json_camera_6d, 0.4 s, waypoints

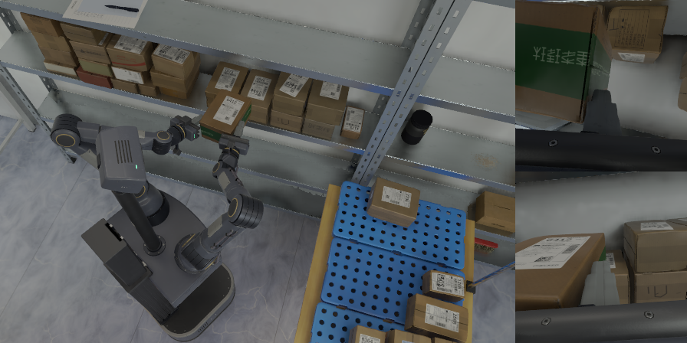R -65 -187 1637, 28 -86 44, 96 25 -12, 0. L -227 -213 1641, 54 -49 68, -82 -47 31, 0. Base. Camera 2583, 2 -48 -87
{"right": {"position": [-0.065, -0.187, 1.637], "rotation": [0.005, -0.453, -0.891, 0.961, 0.248, -0.120], "gripper": 0.000}, "left": {"position": [-0.227, -0.213, 1.641], "rotation": [-0.171, 0.733, 0.658, -0.823, -0.473, 0.313], "gripper": 0.000}, "base": [0.000, 0.000, 0.000]}

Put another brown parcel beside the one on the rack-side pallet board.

{"right": {"position": [-0.083, -0.190, 1.635], "rotation": [0.002, -0.447, -0.895, 0.972, 0.211, -0.103], "gripper": 0.000}, "left": {"position": [-0.215, -0.211, 1.637], "rotation": [-0.169, 0.726, 0.667, -0.802, -0.495, 0.335], "gripper": 0.001}, "base": [0.008, -0.006, -0.024]}
